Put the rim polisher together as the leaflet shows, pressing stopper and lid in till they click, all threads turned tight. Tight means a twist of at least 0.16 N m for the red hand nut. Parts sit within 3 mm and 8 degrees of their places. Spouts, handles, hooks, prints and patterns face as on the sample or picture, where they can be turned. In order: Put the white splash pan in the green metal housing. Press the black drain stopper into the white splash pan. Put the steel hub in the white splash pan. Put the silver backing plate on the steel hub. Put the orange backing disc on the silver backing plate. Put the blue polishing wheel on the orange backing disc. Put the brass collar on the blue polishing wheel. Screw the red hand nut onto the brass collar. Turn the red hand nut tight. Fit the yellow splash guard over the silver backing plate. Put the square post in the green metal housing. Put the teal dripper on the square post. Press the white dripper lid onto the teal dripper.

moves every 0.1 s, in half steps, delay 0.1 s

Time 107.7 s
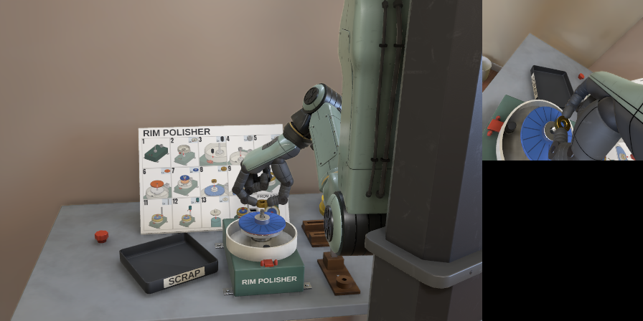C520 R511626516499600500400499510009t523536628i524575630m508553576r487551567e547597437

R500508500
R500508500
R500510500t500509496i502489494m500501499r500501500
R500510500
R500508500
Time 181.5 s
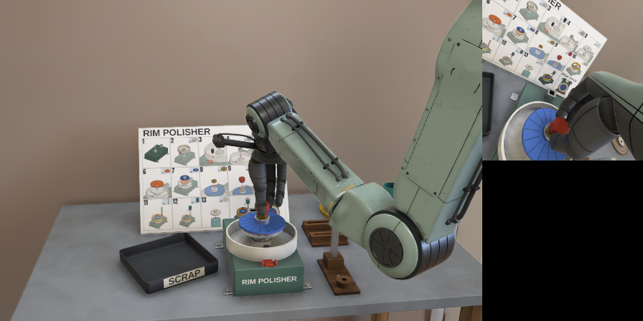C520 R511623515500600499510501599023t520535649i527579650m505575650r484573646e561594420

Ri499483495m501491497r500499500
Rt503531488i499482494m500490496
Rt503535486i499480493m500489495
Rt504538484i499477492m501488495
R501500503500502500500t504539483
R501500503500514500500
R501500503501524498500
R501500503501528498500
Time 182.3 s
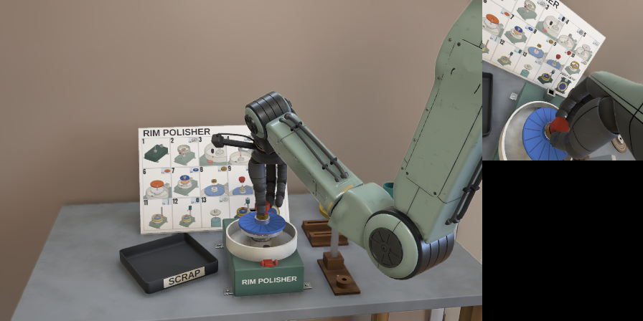C520 R511623514500600499515501599021t519537648i527579650m505576650r484572646e560594420

R501500503500528500500
R503500503500518500500t509539483m500486494
hold
hold
R504500502500512500500
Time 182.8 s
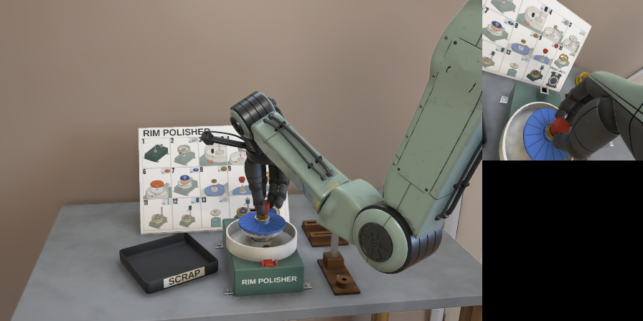C520 R511623515500600499532500595021t515537648i528578650m505577650r484572646e557593422

R504500502500520500500t512539483
R503500503498514499500
Rt514539483
hold
R502500501500500500500t516540483
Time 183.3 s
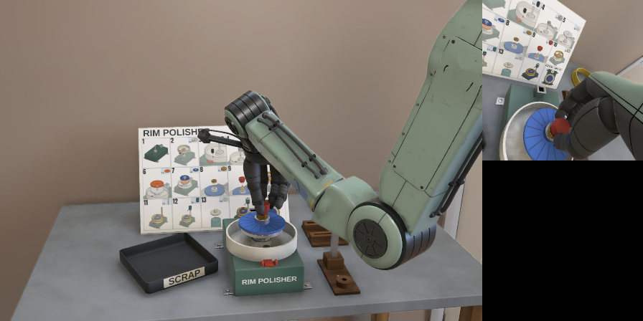C520 R510623515500600499539501592020t513537648i528577650m504577650r484572646e556592423

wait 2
Rt517540482
hold
Rt517538484i498480492
Rt508519495i499490497m501493498
R502498501t499500500i500499500m500500501
Rt500499500i500501500m500501500r500501500
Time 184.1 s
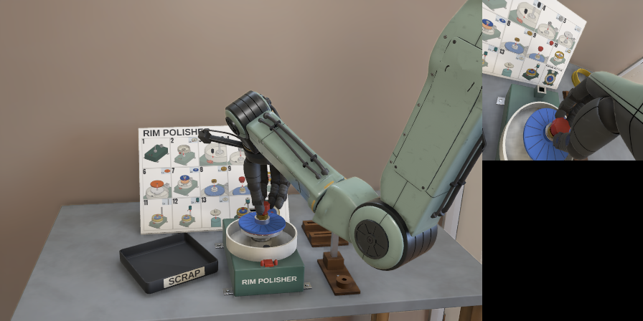C520 R511623515500600499538501592021t514537648i528577650m505577650r484572646e556592423

R502498501
R500496500t501500499i500501499m500501499r500502500
Ri500502500m500502500r500503500
R500492500t501496500i500505500m500505500r500506500
R500484500t504490500i499509500m500508500r500512500
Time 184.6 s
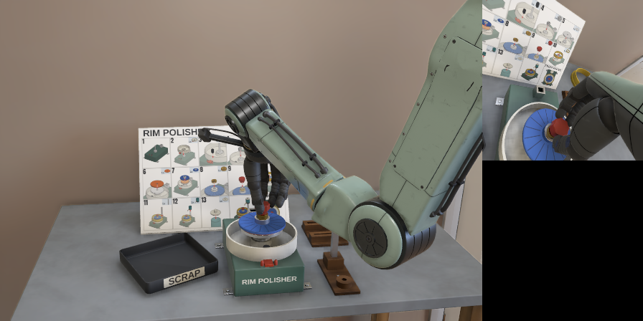C520 R511623515500600499539501592027t514534648i528580649m504579650r484575646e556592423

R510470511500498500500t505489500i499510500m501509499r500512500
R527456527500492500500t504493500i499506500m501505499r500509500
R547468547500488500500i500502501m501502500
R566498564500486500500t501500501i500499501
R575524569500486500500i500498500
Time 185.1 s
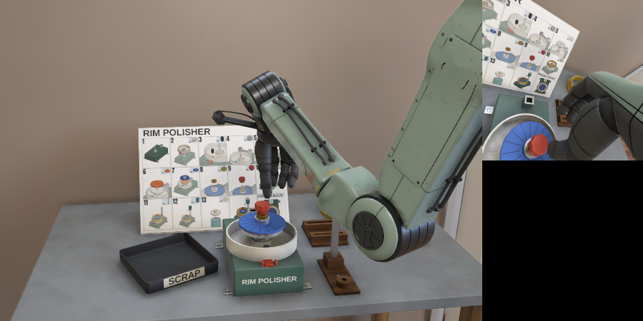C520 R518615522500600499533501594046t519524648i527590650m505588650r484588646e556591427

R575534569500486500500
R573538569502486501500
R573538569502486501500
R573538569502486501500t500501500
R572538570503486499500
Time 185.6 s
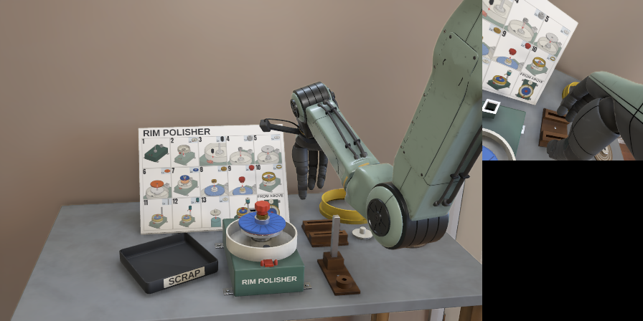C520 R539625542500600498519502598045t519524649i527588650m506588650r484588646e564590433

R572538570503486499500
R572536570504484502500
R573538569504484502500
R575538569503486499500
R571540568503486499500
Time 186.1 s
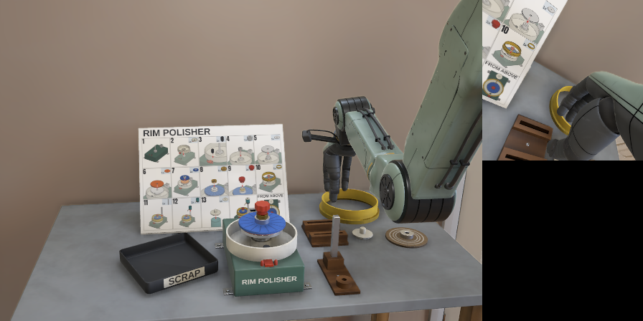C520 R559635561500600499504501600044t519525649i527588650m506588650r484588646e571586445

R566542564502486501500
R554544552502490501500
R537544536502492501500
R518536519
R506516507503498499500
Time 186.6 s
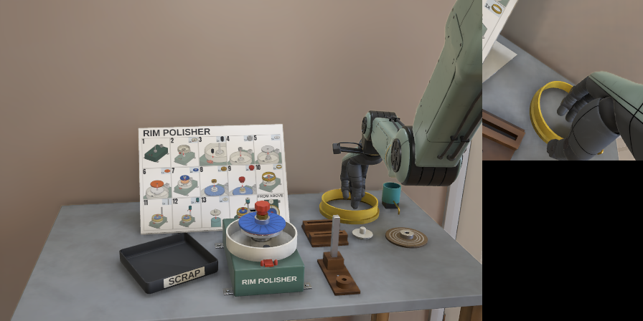C520 R573647575500600499494501600044t519525649i527588650m506588650r484588646e578577460

R500504500
hold
hold
R498506499t500504500i500497500m500497500r500496500
R497512501t500507500i500494500m500493500r500493500
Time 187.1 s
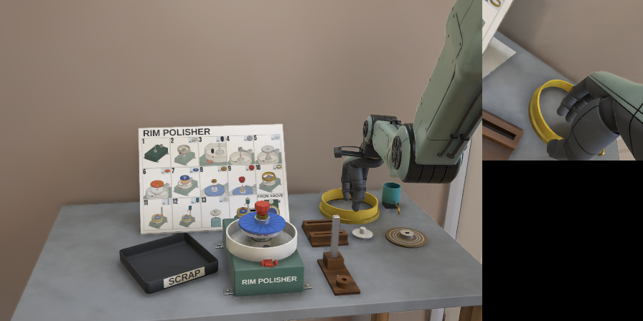C520 R574648576500600500493500600044t519525649i527588650m506588650r484588646e578576461

R495514502t500506500i500491500m500490500
R495514502t500505500i500496500m500495500r500494500
R497512501t500505500i500496500m500495500r500495500
R497514501t500501500i499500500m499500500
R497518501t501510498i500494499m500496499
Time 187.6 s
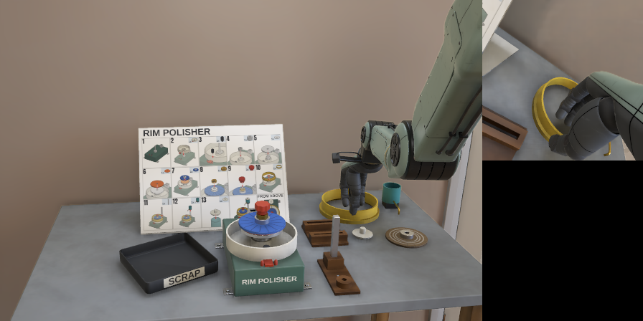C520 R573652576500600500493500600027t519533649i527580650m506578650r484578646e578575463

R498524499t500501500i500499500m500499500
R500522500t500503499m500499500
R500514500t501510497i500495499m500497499
Rt500499500i500499500m499500500
Rm500501500
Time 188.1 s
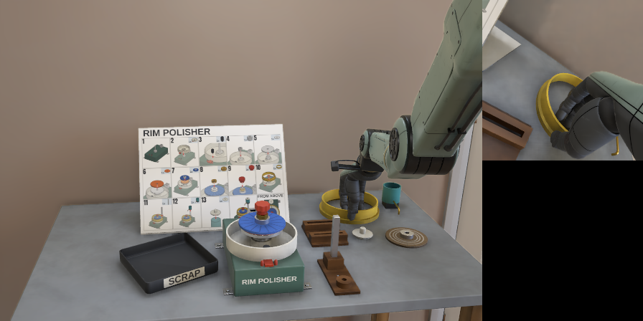C520 R573657576500600500493500600015t520542647i527575649m505575649r484577646e578573465

R500500500i500502501m500502501
hold
Rt500500501m500499500r500498500
Rt500504500i500496500m500495500r500495500
Rt500505500i500495500m500495500r500495500
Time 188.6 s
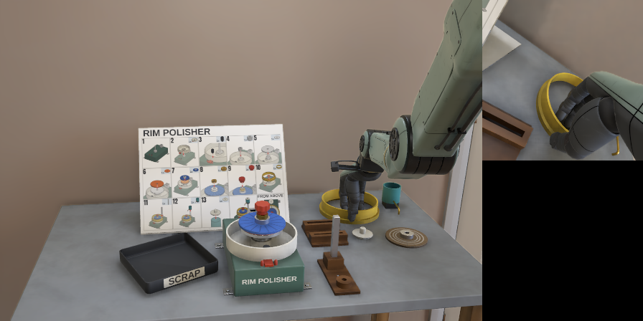C520 R573657576500600500493500600021t520536649i527576650m505576650r484576646e578573465

Rt500505500i500495500m500495500r500494500
Rt500504500i500495500m500495500r500494500
Rt500504500i500495500m500495500r500494500
Rt500504500i500495500m500495500r500494500
Rt500504500i500494500m500495500r500494500
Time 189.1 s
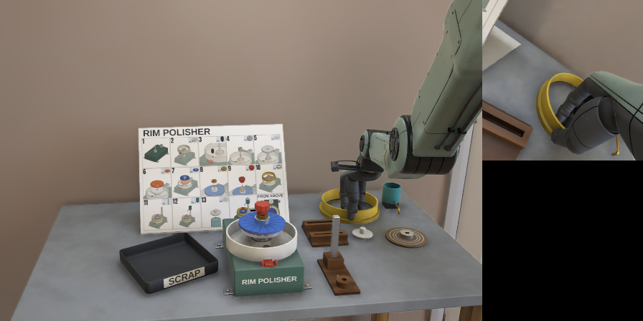C520 R573657576500600500493500600006t520543649i527569650m505568650r484567646e578573465

Rt499500500i500494500m500495500
Rt500508497i500495498m500498499r500498499
Rt502524491i499488494m501496497r500496498
Rt505538482i499482490m501493495r501495498
Rt505539480i499478489m501492495r501494497
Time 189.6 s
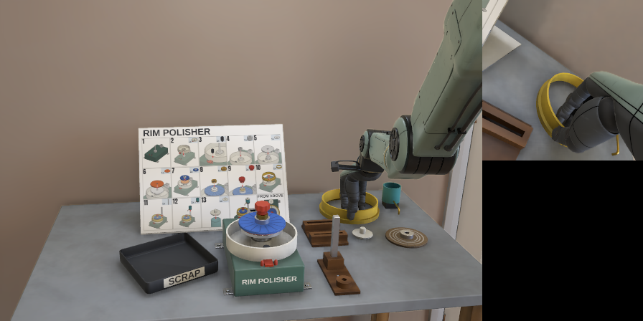C520 R573657576500600500493500600000t520546648i527566650m506562648r483564646e578573465

Ri499476489m500492496
Rt504536482r501494497
Ri502475489r501496498
hold
R500498500
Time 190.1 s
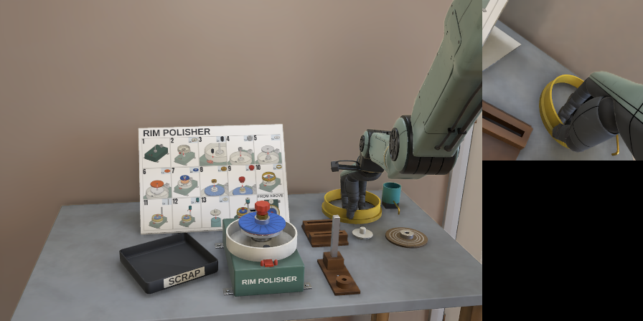C520 R573657577500600500493500600000t521548648i526566650m505561648r484562645e578573465

R500490500
R501478498
R499466497
R497452497500498500500
R494432493502492501500
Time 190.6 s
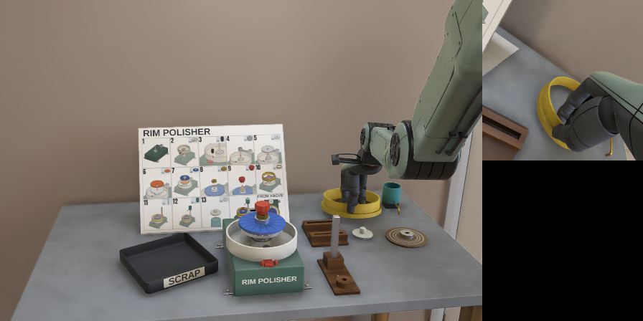C520 R572651576500600500493500600000t521548648i527566650m505562648r484563645e578575463

R491418485502486501500
R481416472502484501500
R472420459504484502500
R463430445504484502500t502535482
R455442433502482501500
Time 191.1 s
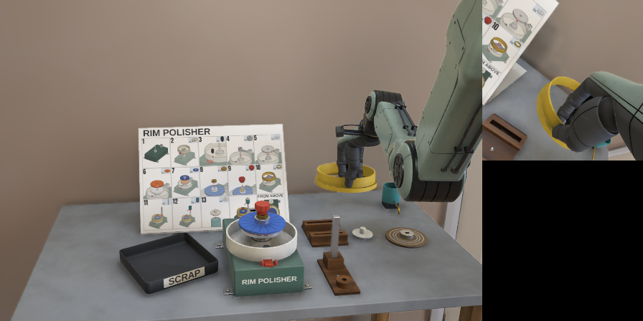C520 R568629569499600503480496598000t521548648i527566650m505562648r484563645e578581454

R448454423502482501500
R444464417502482501500
R441472415502482501500
R441474415501482503500
R441476414501482503500
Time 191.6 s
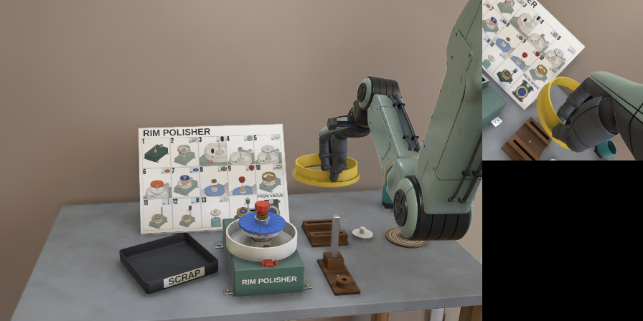C520 R553618547498600507464493593000t521548648i527566650m505562648r484563645e575590437

R443476414501482503500
R443474416501482503500
R441474415501482503500
R441476414501482503500
R441478414501482503500
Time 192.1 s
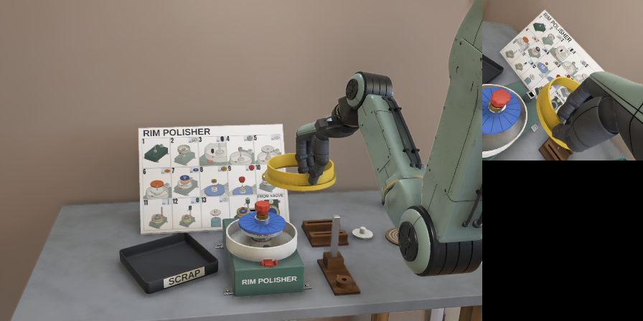C520 R537611523496600509450490586000t521548648i527566650m505562648r484563645e573595421

R443492416501482503500
R444514417501482503500t501535483i499475488
R452544429501482503500
R464574447502482505500
R479582469500484504500
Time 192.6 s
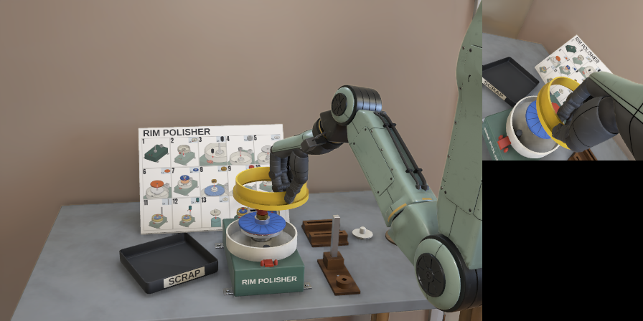C520 R523615502493599510436488576000t521548648i527566650m505562648r484563645e575597404

R491570485501490503500
R497546497501494503500
R500520500
hold
hold
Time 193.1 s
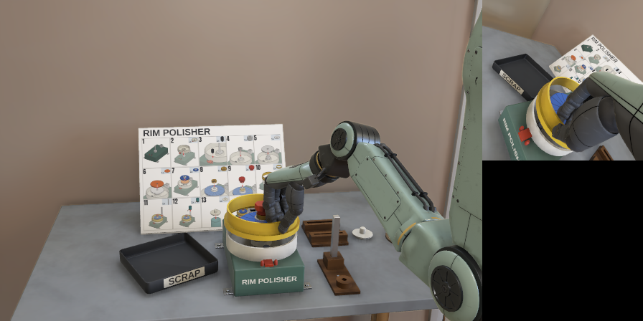C520 R521628499490599510431486571000t521548648i527566650m505562648r484564645e577597396

hold
hold
R499504497501500498500
R500510496502500496500
R499514493502500496500t500534483r500495498
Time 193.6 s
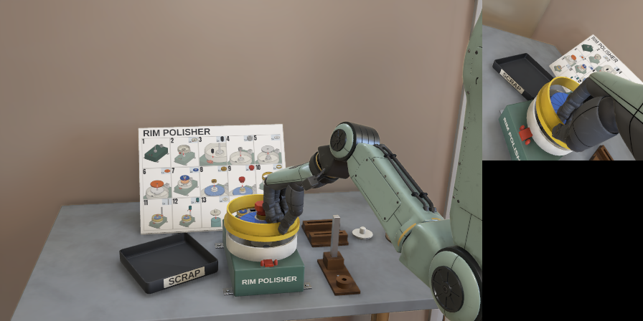C520 R520629499491599510431486571000t521548648i527566650m505562648r484564645e577597396

R499512493502500496500
R499506497
hold
hold
hold
hold
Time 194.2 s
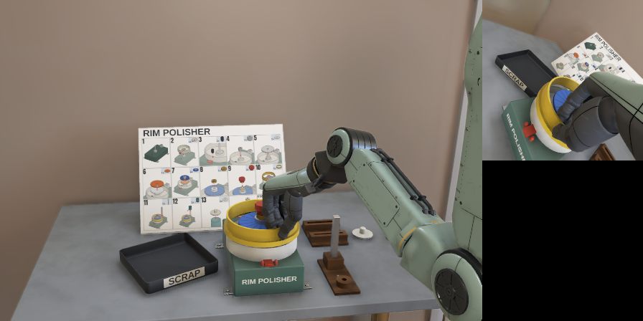C520 R520631498493599511431487571000t521548648i527566650m505562648r484564646e578597395

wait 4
R501500498
R503504499
R503506499
R500508500
R500508500t499534483r501494497
R500508500
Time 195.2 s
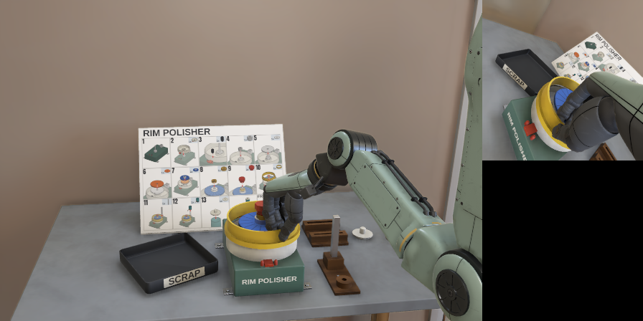C520 R521632498493599511431487571000t521548648i527566650m505562648r484564646e578597394

R500508500
R500506500
R500504500
hold
hold
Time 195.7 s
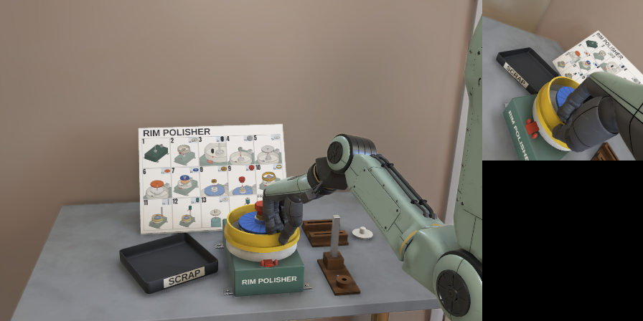C520 R521634498493599511431487571000t520548648i527566650m505562648r484564645e578597394

Rt498526489i499480492m501494497r500496498
R500498500t499509497i500493498m500498499r500499499
Rt500499500i500501500m500501500r500501500
R500498500
R501496498i500501500m500501500r500501500
